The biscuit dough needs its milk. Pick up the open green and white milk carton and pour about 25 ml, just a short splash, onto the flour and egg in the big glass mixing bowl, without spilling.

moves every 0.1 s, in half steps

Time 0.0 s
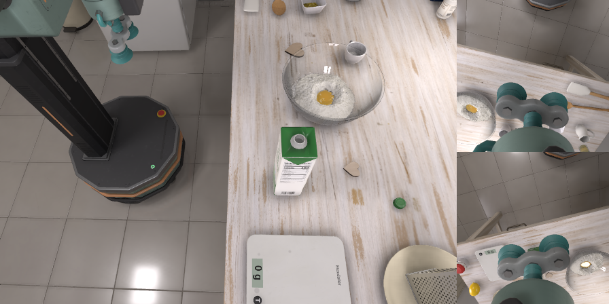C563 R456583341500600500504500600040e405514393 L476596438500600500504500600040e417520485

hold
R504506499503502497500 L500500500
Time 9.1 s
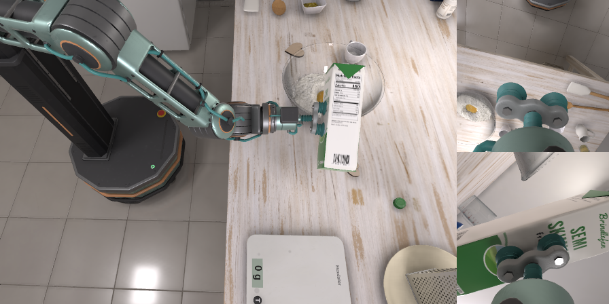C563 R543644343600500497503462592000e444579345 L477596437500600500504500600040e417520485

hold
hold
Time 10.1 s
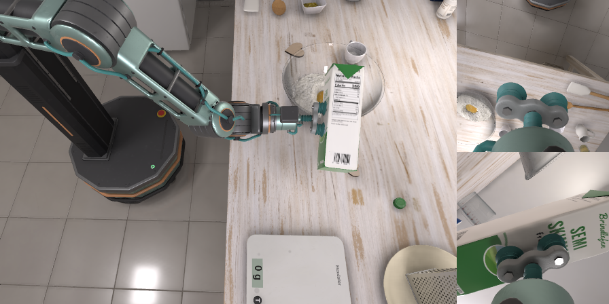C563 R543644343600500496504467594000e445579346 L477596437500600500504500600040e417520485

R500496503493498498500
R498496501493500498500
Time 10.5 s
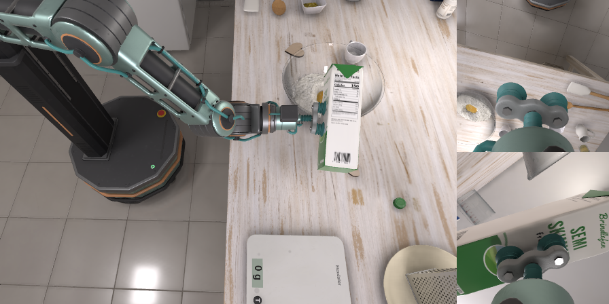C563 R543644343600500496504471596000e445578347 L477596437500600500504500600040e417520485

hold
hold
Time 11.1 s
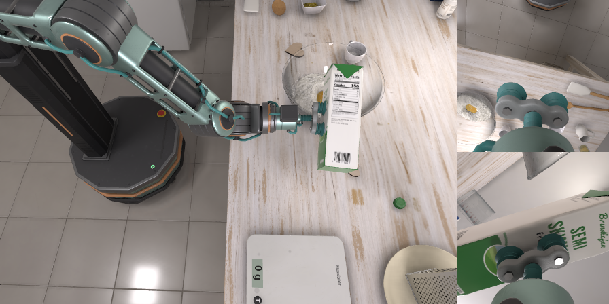C563 R543644343600500496504471595000e445578347 L477596437500600500504500600040e417520485

hold
hold
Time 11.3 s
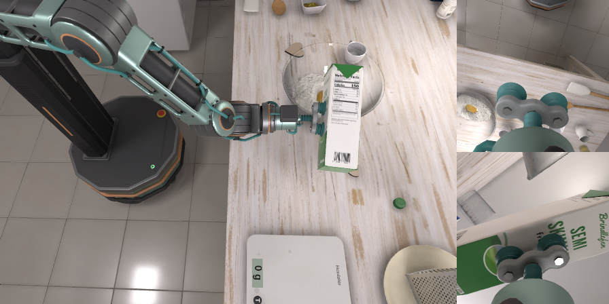C563 R543644343600500496504471595000e445578347 L477596437500600500504500600040e417520485

R498494501496498498500
hold
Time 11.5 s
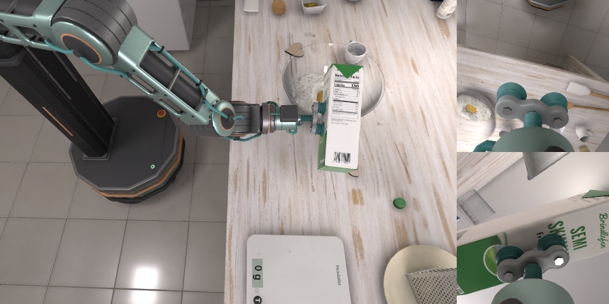C563 R543643343600500497503471596000e445578347 L477596437500600500504500600040e417520485

R500496503496500498500
R500496500493500498500
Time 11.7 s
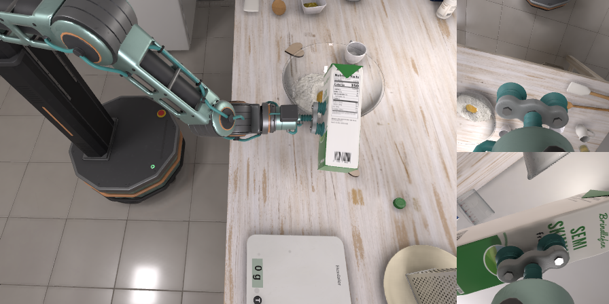C563 R543643343600500496504472596000e445578347 L477596437500600500504500600040e417520485

hold
R498496501493498498500
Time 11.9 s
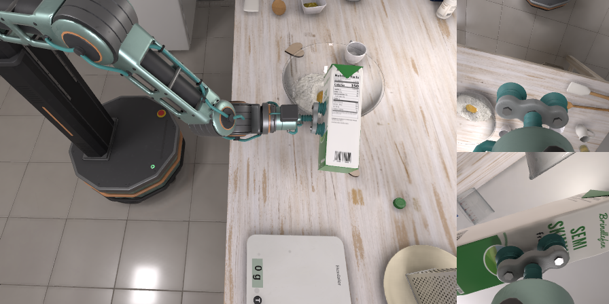C563 R543643343600500497503474596000e445578347 L477596438500600500504500600040e417520485

hold
R498496501496500498500
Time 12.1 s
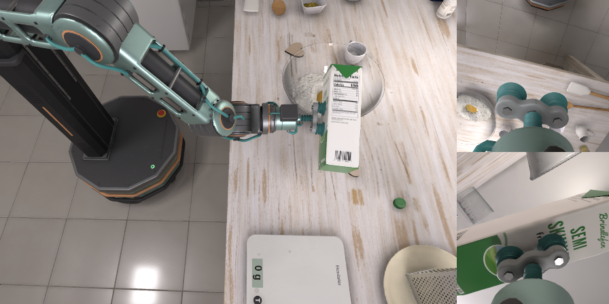C563 R543644343600500497503475597000e445578348 L477596437500600500504500600040e417520485

hold
hold
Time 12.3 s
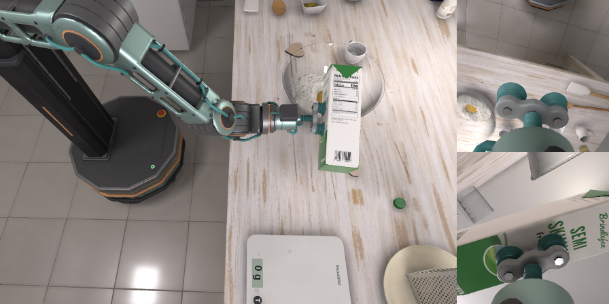C563 R543644343600500496504476597000e445578348 L477596437500600500504500600040e417520485

hold
hold
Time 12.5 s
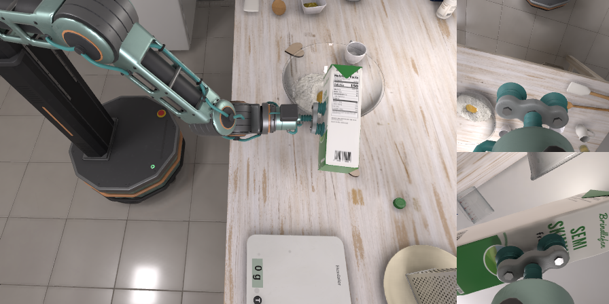C563 R543644343600500496504476597000e445578348 L477596437500600500504500600040e417520485

hold
hold
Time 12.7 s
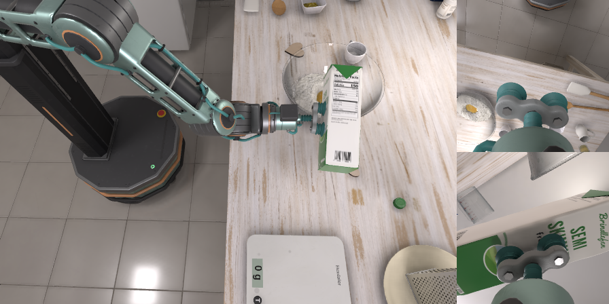C563 R543644343600500496504476597000e445578348 L477596437500600500504500600040e417520485

hold
hold
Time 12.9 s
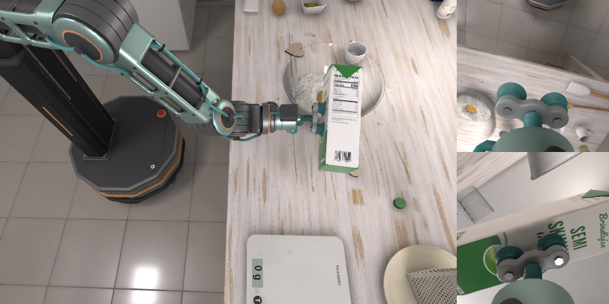C563 R543644343600500496504476597000e445578348 L477596437500600500504500600040e417520485

hold
hold
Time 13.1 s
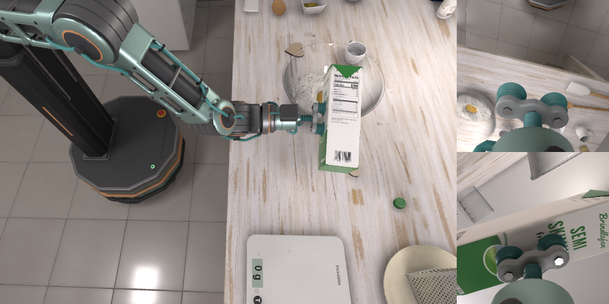C563 R543644343600500496504476597000e445578348 L477596437500600500504500600040e417520485

R498494501496498498500
hold
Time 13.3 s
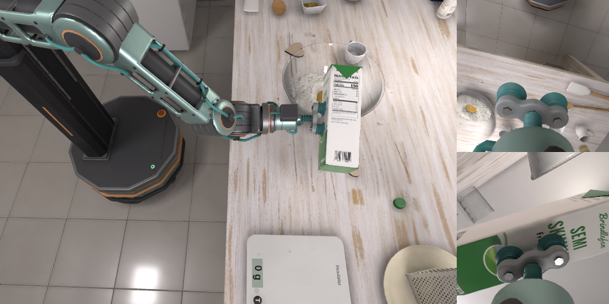C563 R543644343600500497503476597000e445578348 L477596437500600500504500600040e417520485

R500494503496500498500
R498496501496500498500
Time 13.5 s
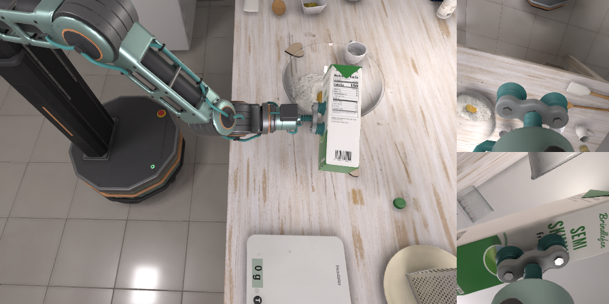C563 R543643343600500496504477597000e445578348 L477596437500600500504500600040e417520485

R498496501495498497500
R500496500493498498500
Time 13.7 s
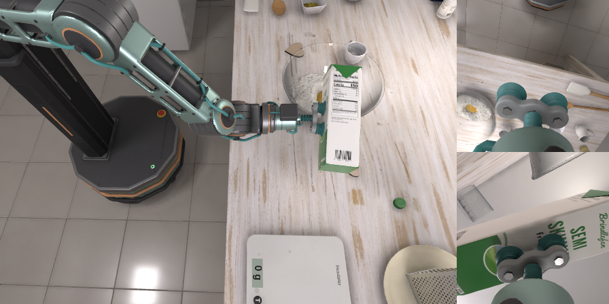C563 R543643343600500497503478598000e446578348 L477596438500600500504500600040e417520485

hold
hold
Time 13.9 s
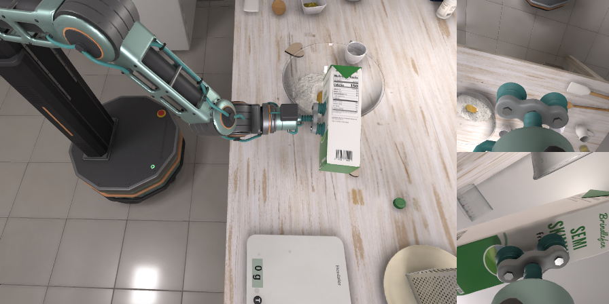C563 R543644343600500497503480598000e446578349 L477596437500600500504500600040e417520485

hold
hold
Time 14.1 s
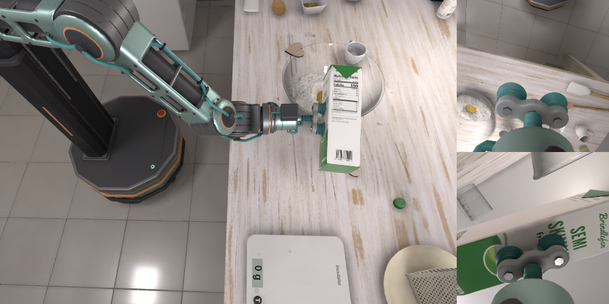C563 R543644343600500497503480598000e446578349 L477596437500600500504500600040e417520485

hold
hold
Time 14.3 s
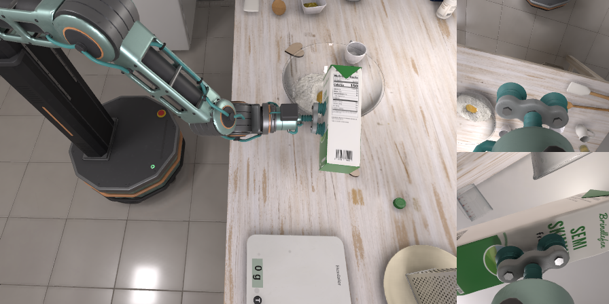C563 R543643343600500497503480598000e446578349 L477596437500600500504500600040e417520485

hold
hold
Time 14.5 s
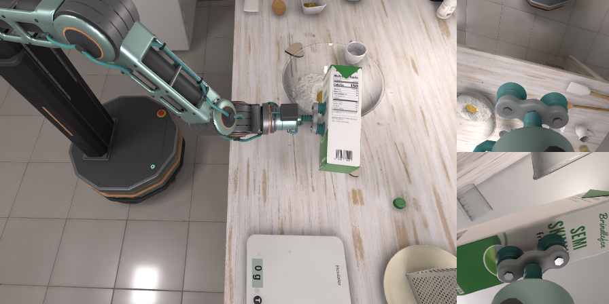C563 R543644343600500497503480598000e446578349 L477596437500600500504500600040e417520485

hold
hold
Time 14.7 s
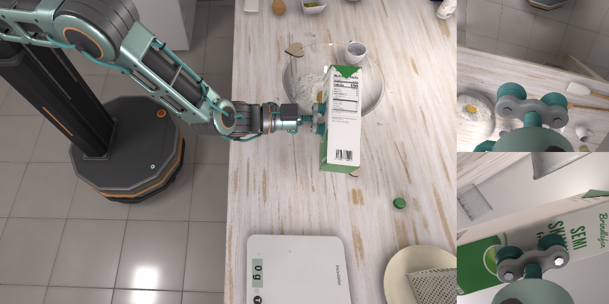C563 R543643343600500497503480598000e446578349 L477596437500600500504500600040e417520485

R498496501497500497500
R498496501496500498500
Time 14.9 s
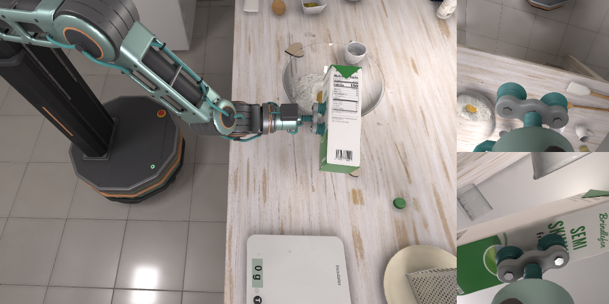C563 R543643343600500497503480598000e446578349 L477596437500600500504500600040e417520485

hold
R498494501496498498500
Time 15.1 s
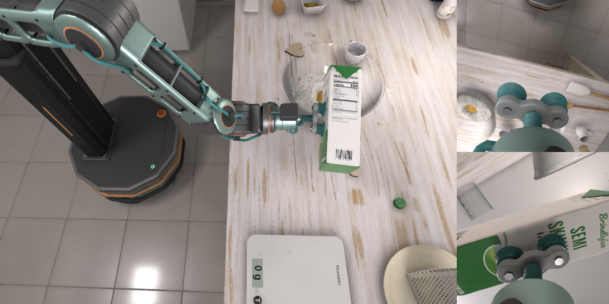C563 R543644343600500496503481598000e446578349 L477596437500600500504500600040e417520485

hold
R500496503496500498500
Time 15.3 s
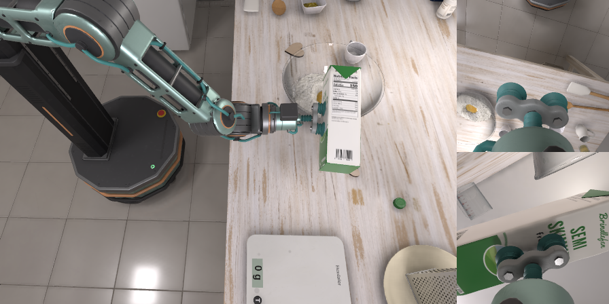C563 R543643343600500497503482598000e446578349 L477596437500600500504500600040e417520485

R500496503496500498500
hold
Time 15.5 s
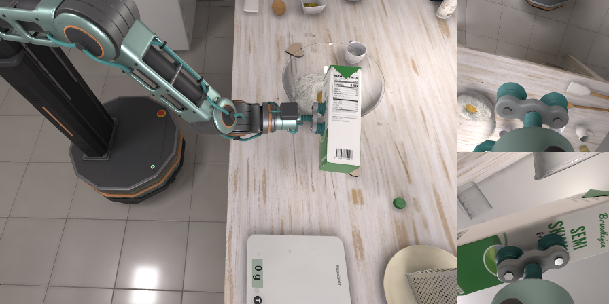C563 R543644343600500496503483599000e446578349 L477596437500600500504500600040e417520485

hold
hold
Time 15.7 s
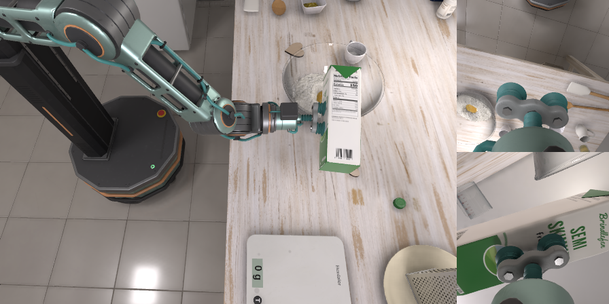C563 R543644343600500497503483599000e446578349 L477596438500600500504500600040e417520485

hold
hold
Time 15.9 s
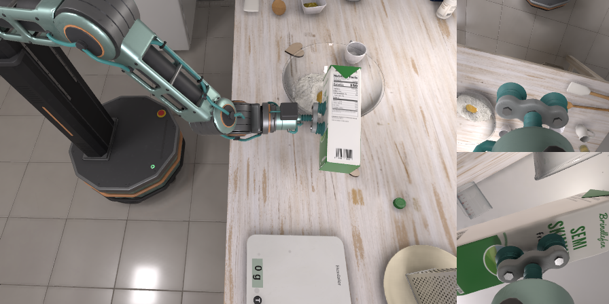C563 R543644343600500497503483599000e446578349 L477596437500600500504500600040e417520485

hold
hold
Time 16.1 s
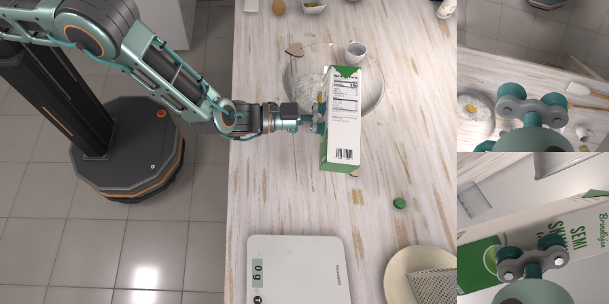C563 R543644343600500497503483599000e446578349 L477596437500600500504500600040e417520485

hold
hold
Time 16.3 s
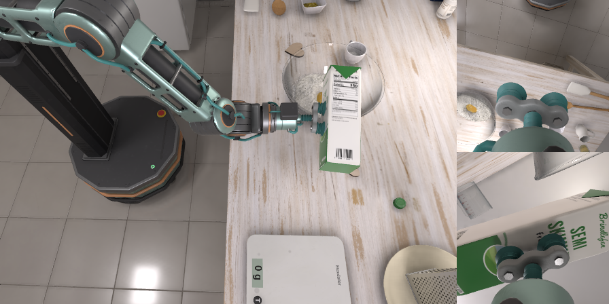C563 R543644343600500497503483599000e446578349 L477596437500600500504500600040e417520485

hold
hold
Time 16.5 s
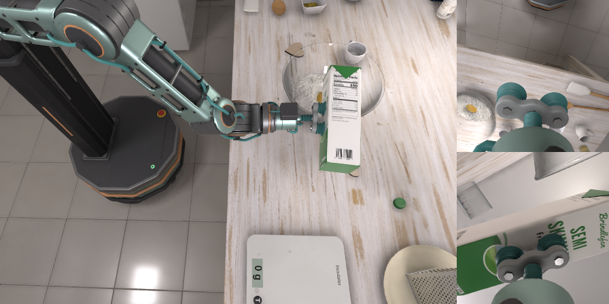C563 R543644343600500497503483599000e446578349 L477596437500600500504500600040e417520485

hold
hold
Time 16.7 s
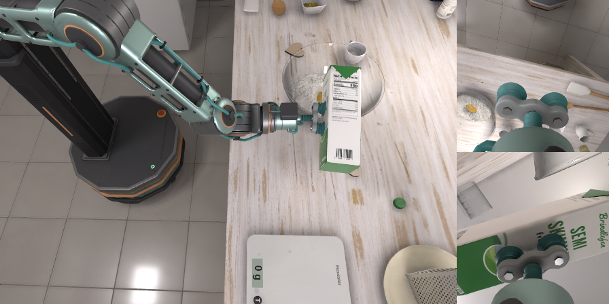C563 R543644343600500497503483599000e446578349 L477596437500600500504500600040e417520485

hold
R498496501483500498500
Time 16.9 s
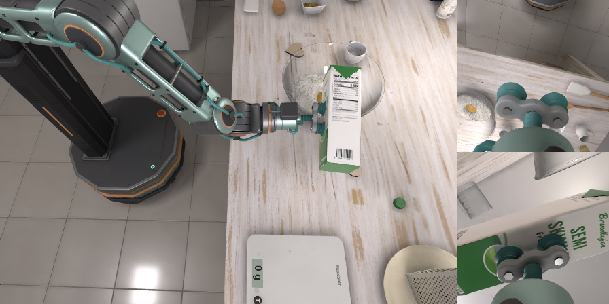C563 R543644343600500497503483599000e446578349 L477596437500600500504500600040e417520485

R498496501472500500500
R498494501479498499500
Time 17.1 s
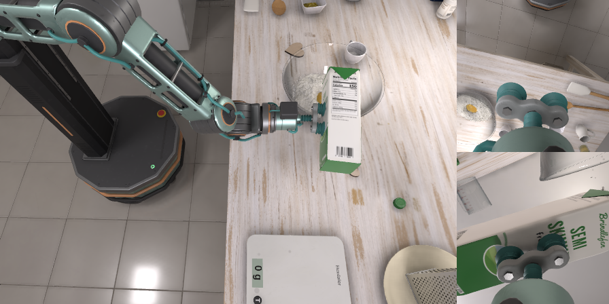C563 R543644343600500496504493600000e446577351 L477596437500600500504500600040e417520485

R500494503493498498500
R500494500513500497500
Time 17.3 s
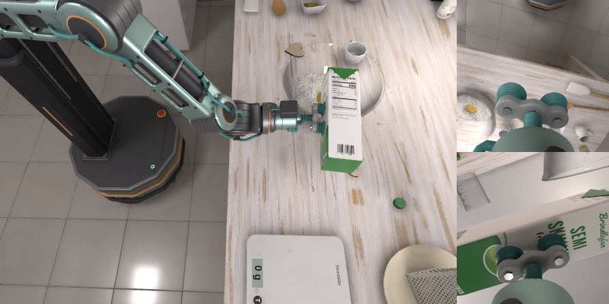C563 R543643344600500497503496600000e447577352 L477596438500600500504500600040e417520485

R499496498530500496500
R497496500536498496500
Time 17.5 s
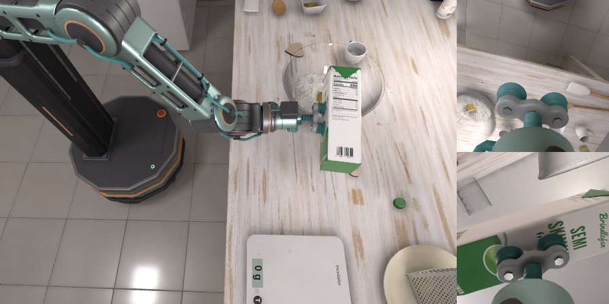C563 R543643343600500496504485599000e446578350 L477596438500600500504500600040e417520485

R497496500536498496500
R498496501536498496500
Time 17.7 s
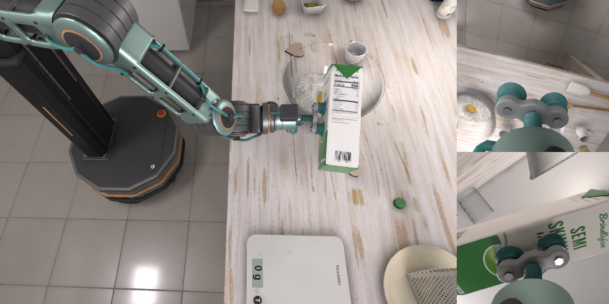C563 R543643343600500497503472596000e445578347 L477596437500600500504500600040e417520485

R498496501536498496500
R493496498536498496500
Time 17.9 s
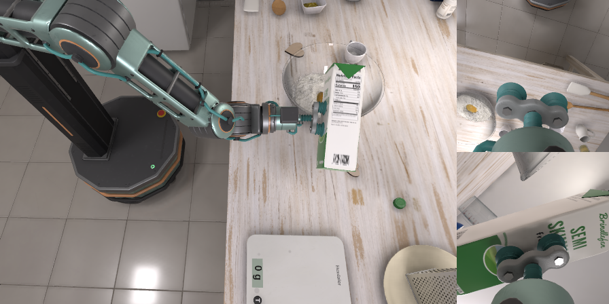C563 R543644343600500497503461592000e444579345 L477596437500600500504500600040e417520485

R485494491535500495500
R477496485533500496500
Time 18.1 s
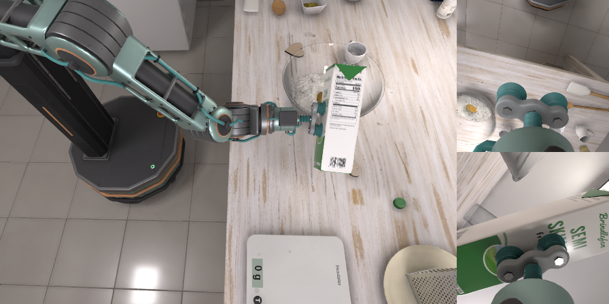C563 R542643343600500497503448586000e443580342 L477596438500600500504500600040e417520485

R473496480533498496500
R467498476535498495500
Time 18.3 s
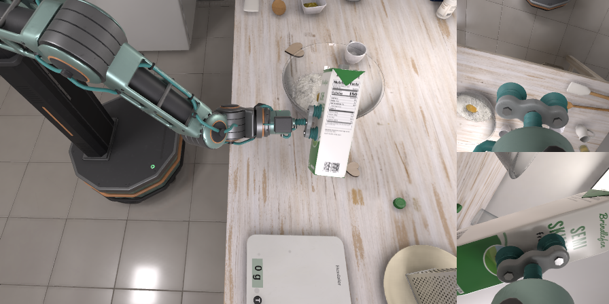C563 R539643340600500497503435576000e441580338 L477596438500600500504500600040e417520485

R461500472536500496500
R459502469536500496500
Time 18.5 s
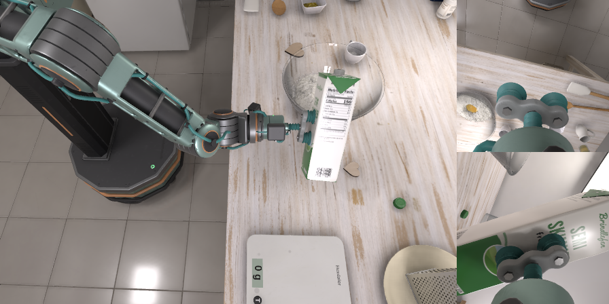C563 R536644338600500497502427568000e439580334 L477596437500600500504500600040e417520485

R458502468535498495500
R456506469535498495500
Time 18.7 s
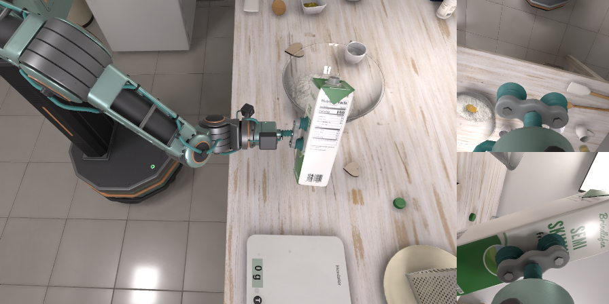C563 R530644334600500497502416555000e436580330 L477596437500600500504500600040e417520485

R456508469535500495500
R460512471535500495500
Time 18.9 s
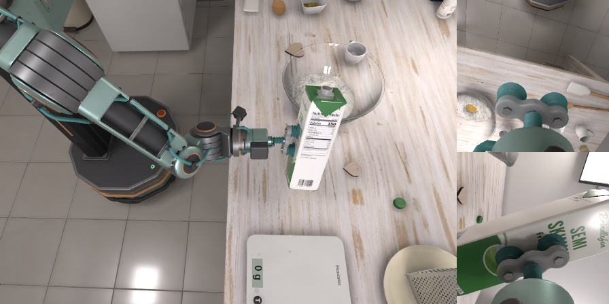C563 R526646330600500497502410543000e433582326 L477596437500600500504500600040e417520485

R464512472533498493500
R468514477534498490500
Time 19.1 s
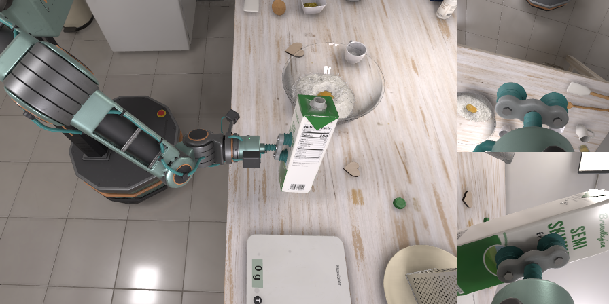C563 R523647328600500497501406533000e431584322 L477596437500600500504500600040e417520485

R473514480534498488500
R480516485531498487500
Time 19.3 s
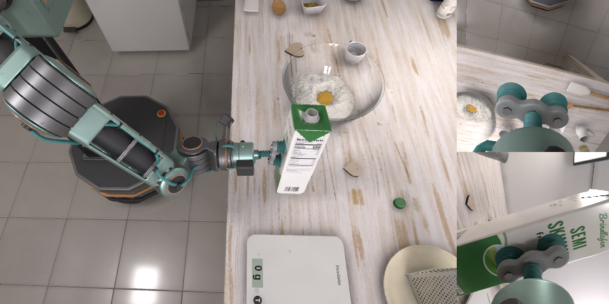C563 R519649325600497497497402517000e429588320 L477596437500600500504500600040e417520485

R488516492525498487500
R493518498518500488500
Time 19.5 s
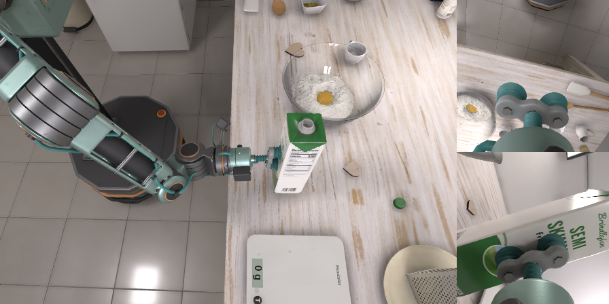C563 R518652324600493497493400507000e429593319 L477596437500600500504500600040e417520485

R496520501512500490500
R498522501506500492500
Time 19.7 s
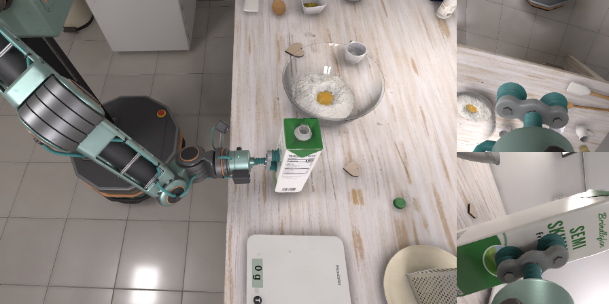C563 R517653323600491497491400502000e429597320 L477596437500600500504500600040e417520485

R498522501502500493500
R498518501
